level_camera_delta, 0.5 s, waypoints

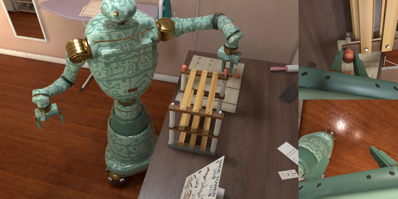R -575 1185 1048, 0 100 0, -92 0 -38, 110. L 377 954 1191, 0 100 0, -80 0 60, 27. Base. Camera 1305, -2 70 72, 100 3 0

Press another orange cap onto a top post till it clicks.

R500500500 L500513500500500500473 B500500500
